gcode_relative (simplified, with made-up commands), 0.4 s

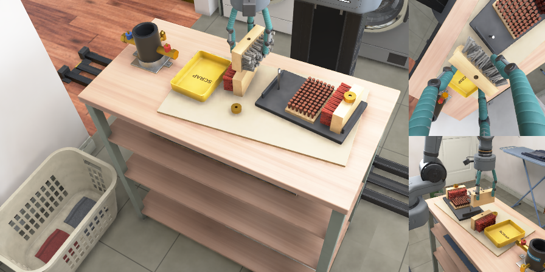R 446 -61 185, -1 -4 -100, 10 99 -4, 86. Base. Camera 1274 371 961, -49 -38 -78, -50 86 -10

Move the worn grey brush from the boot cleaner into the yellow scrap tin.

G91 G1 X17.1 Y-88.5 Z-1.2 A-3.9 B-0.1 C1.5 S79.8
